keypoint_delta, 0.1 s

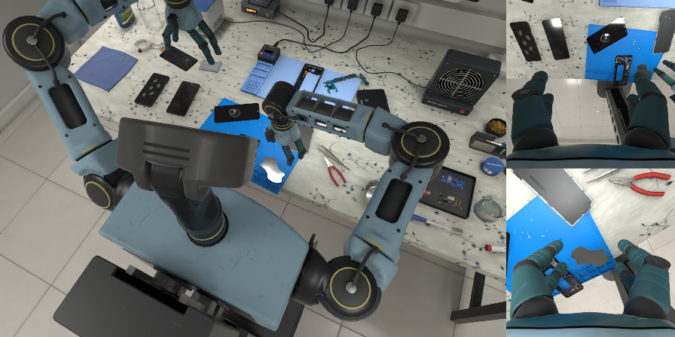R 50 799 502, 10 99 6, 49 1 -87, 74, tips 19 -45 131, 19 45 131, -19 45 131, -19 -45 131. L -194 591 686, 0 100 0, 90 0 -44, 112, tips 19 66 131, 19 -66 131, -19 -66 131, -19 66 131. Camera 1662, -5 88 48, 100 6 0

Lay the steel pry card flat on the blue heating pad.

R480522495478500495518498513t500500500i500500499m500500499r500500499 L500500500500500500500500500
